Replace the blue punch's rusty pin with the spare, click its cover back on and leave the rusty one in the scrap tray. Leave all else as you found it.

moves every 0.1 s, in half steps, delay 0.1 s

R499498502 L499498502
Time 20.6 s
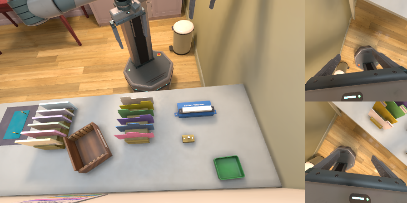C562 R463632409500600500414500449128e380571393 L554634457500600500414500449128e590525523

B502498500
B507493500
B513485500
B520476500
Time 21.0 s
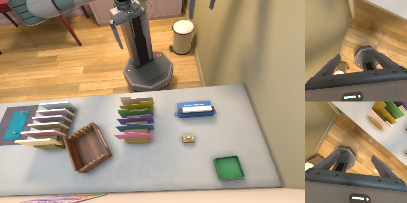C562 R463632408500600500414500449128e380571392 L554634456500600500414500449128e589525521

B527469500
B533462500
B538457500
B541453500
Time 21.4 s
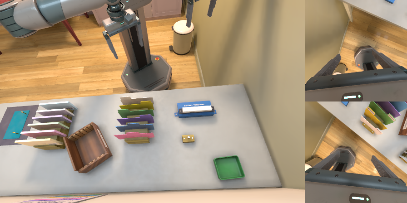C562 R456632387500600500414500449128e373571371 L547634435500600500414500449128e583525500

B544450500
B546447500
B547446501
B547446500
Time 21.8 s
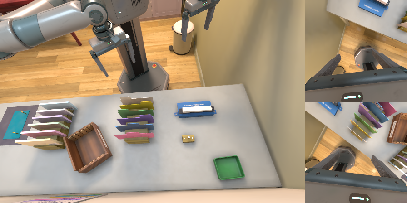C562 R448632364500600500414500448128e366571351 L539634411500600500414500449128e576525480

B546448500
B543450500
B540454500
B536459500
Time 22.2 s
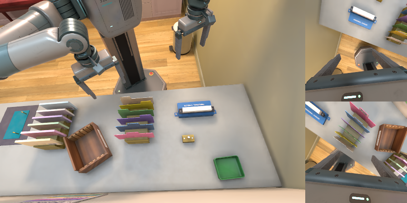C562 R440632336500600501414500448128e358571323 L530634384500600501414500448128e567525453

B531465500
B524472500
B518479500
B512487500
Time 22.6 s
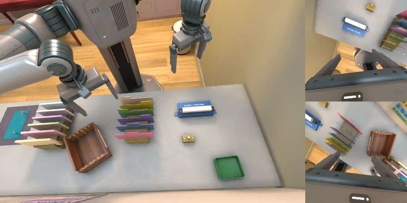C562 R434632319500600501414500448128e352571304 L525634367500600501414500448128e561525434

hold
hold
hold
hold
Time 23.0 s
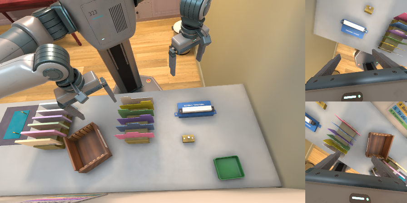C562 R433632316500600500414500448128e350571300 L524634364500600500414500448128e560525430

hold
hold
L501504496500496500460e507510494
L504508495500490500460e511520487
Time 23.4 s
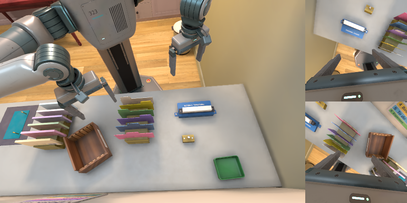C562 R433632316500600500414500449128e350571300 L524634364500600500414500448128e560525430

L510520485500480500460e520534480
L516530474500472500460e525548469
L520542463500464500462e528558461
L523548457500458500500e529564457
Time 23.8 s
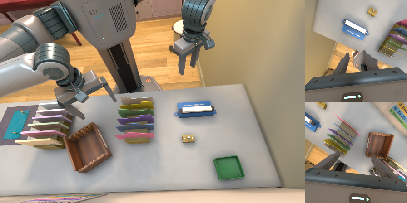C562 R433632316500600500414500448128e350571300 L526638360500600501422500438047e563531426

L523552455498454499500e527568457
L524554453498452499500e525570456
L524554453498452499500e524572458
L526554454498452499500e522576459
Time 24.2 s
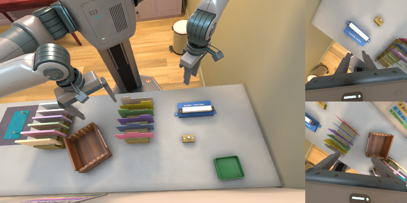C562 R433632316500600500414500448128e350571300 L529645354500600501437500422047e566539421

L527554452498452499500e521576461
L527556452500450500500e519578462
L524554453500450500500e514576463
L524554453500452500500e506564462
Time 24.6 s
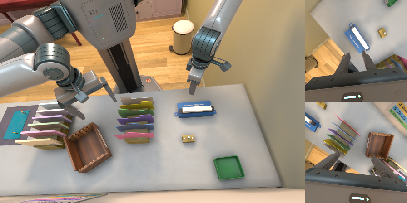C562 R433632316500600500414500448128e350571300 L534655345500600501463501407047e570553414

L523552457498452499500e500554461
L520548458498452499500e494540464
L518544464498452499500
L516542468498456499500e496540471
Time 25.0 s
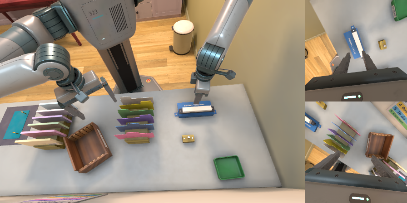C562 R433632316500600500414500448128e350571300 L537663338500600501489501401047e570560408

L516548470498466499500e502556473
L515556471498478499500e502562473
L512554479
L508546490
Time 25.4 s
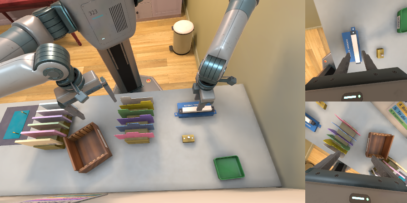C562 R433632316500600500414500448128e350571300 L540672333500600501504501400047e570568404

L503528497
hold
hold
hold
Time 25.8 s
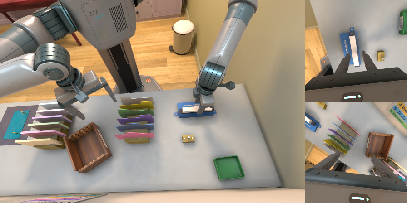C562 R433632316500600500414500448128e350571300 L540675333500600500505500400047e570571404

hold
hold
hold
L500496504
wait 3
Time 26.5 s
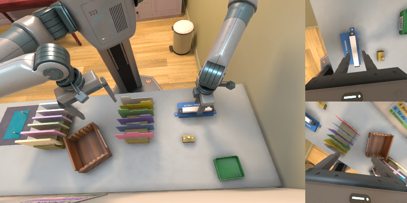C562 R433632316500600500414500448128e350571300 L540675333500600500505500400047e570570404

hold
L497506507500500500496
L498516512
L497532514500502500500
L498542512
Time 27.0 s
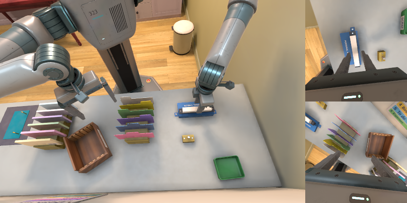C562 R433632316500600500414500448128e350571300 L540677334500600500505500400043e571571404

L499544508
L498538506
L499524504
hold
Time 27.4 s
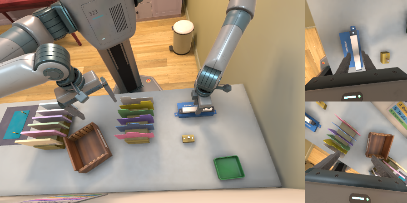C562 R433632316500600500414500448128e350571300 L540683335500600500504500400043e571575403

hold
hold
hold
L501498503500500500460
L501498503500500500460
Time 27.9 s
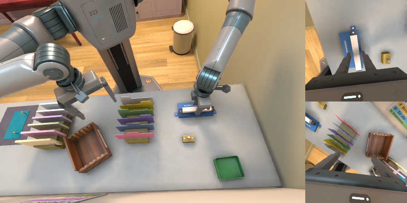C562 R433632316500600500414500448128e350571300 L540684335500600500504500400043e571576403

L501498503500500500460
hold
L500494504
L500486504
L500474504
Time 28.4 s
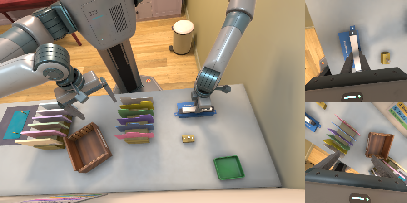C562 R433632316500600500414500448128e350571300 L540684334500600500504500400023e571576403

L500458504
L505450498e496476500
L514444486e494474500
L534450461e489484489
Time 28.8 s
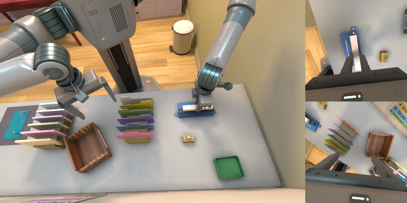C562 R433632316500600500414500448128e350571300 L540679335500600500504500400023e571573404

L559466435e483508472
L581486411e476530457
L593506401
L583536410
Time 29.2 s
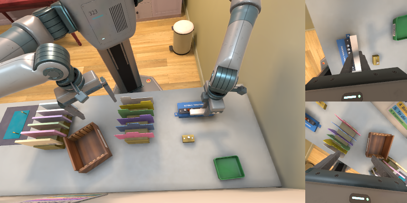C562 R433632316500600500414500448128e350571300 L549674324499600501504501400023e569572402

L564574432
L538600461
L520606482e479580466
L508590495e484562479
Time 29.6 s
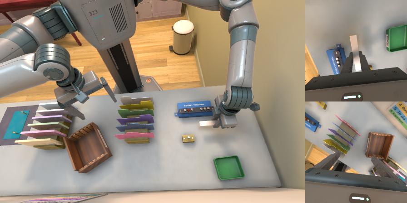C562 R433632316500600500414500448128e350571300 L559687313499600501504501400023e564587392

L502566501e487546482
L499542502e490532488
hold
hold
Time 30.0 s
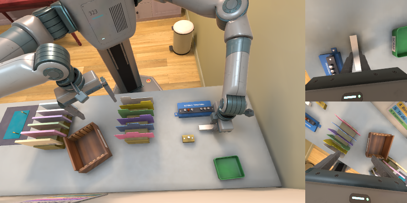C562 R433632316500600500414500448128e350571300 L560696313500600500504500400023e563592390

hold
hold
hold
L499498504500500500512
hold
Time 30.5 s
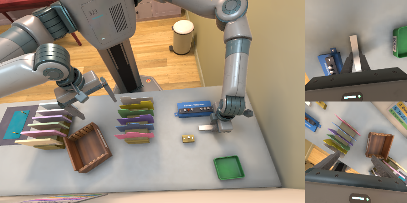C562 R433632316500600500414500448128e350571300 L560696313500600500504500400023e563592390

hold
L501498503
L501492503
L501482503
L499456502
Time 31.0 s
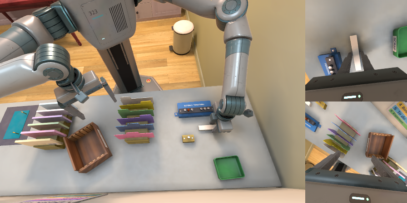C562 R433632316500600500414500448128e350571300 L560695313500600500504500400035e563592391

L499426502
L487404512
L466396528e512424524
L437412547
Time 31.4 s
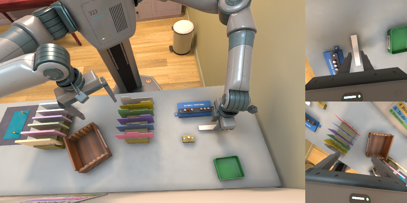C562 R433632316500600500414500448128e350571300 L559685313500600500504500400035e564587392

L411440565
L394470576
L385488583e509462522
L393500579e503470514
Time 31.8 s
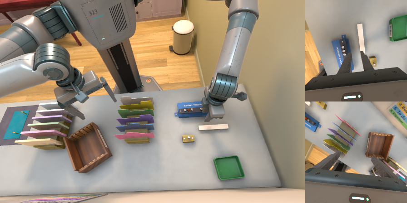C562 R433632316500600500414500448128e350571300 L544676324501600500504500400035e567573399

L405510571e497478503
L428522554
L452540535
L475548521
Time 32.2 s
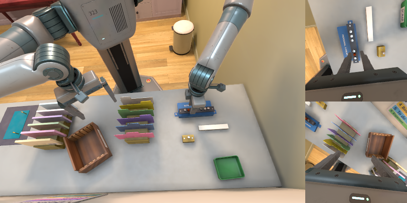C562 R433632316500600500414500448128e350571300 L532678333501600500504500400035e567570399

L490548509
L498536506
L499520504
hold
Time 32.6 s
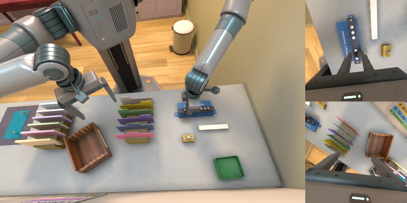C562 R433632316500600500414500448128e350571300 L530685334500600500504500400035e567574398

L499502502
hold
hold
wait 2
L501498503500500500464
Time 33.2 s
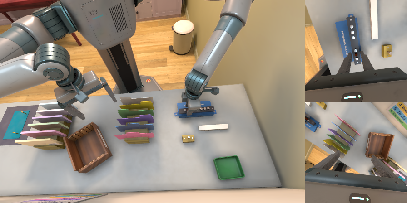C562 R433632316500600500414500448128e350571300 L529686334500600500504500400035e567575398

hold
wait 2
L499494504
L499486502
L499474502
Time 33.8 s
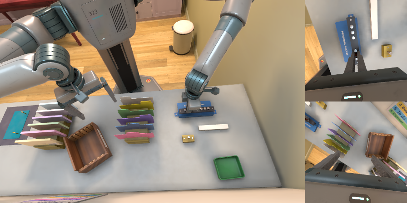C562 R433632316500600500414500448128e350571300 L529686334500600500504500400009e567575398

L499460502
L499444502
L499436504e498464510
L503434497e496460509
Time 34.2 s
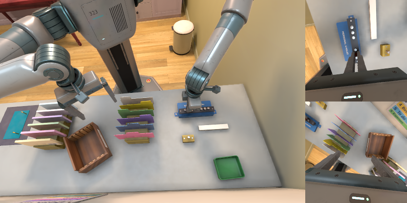C562 R433632316500600500414500448128e350571300 L529680334500600500504500400009e567571399

L510434485499500497500
L524442458495500492500
L541466426490500481500
L555488399485500471500
